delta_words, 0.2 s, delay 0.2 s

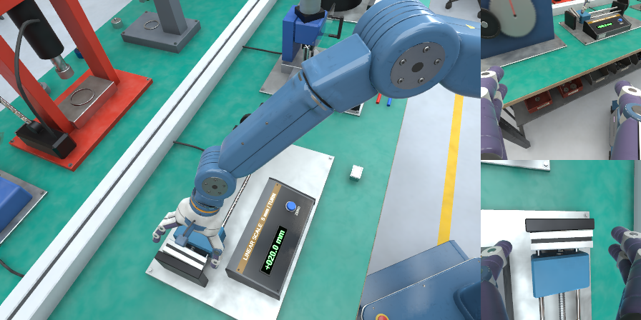R -176 640 235, -41 88 -23, -87 -30 40, 118, tips 0 -69 145, 12 67 147, -12 67 147. L 170 549 -350, -58 40 71, 79 8 60, 126, tips 0 75 145, 12 -74 147, -12 -74 147. Camera 772, -8 81 58, 100 9 0

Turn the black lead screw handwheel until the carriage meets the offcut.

R right 3 up 7 away 8 tipright 1 close 3t500503500i500498500m500498500 L left 1 down 1
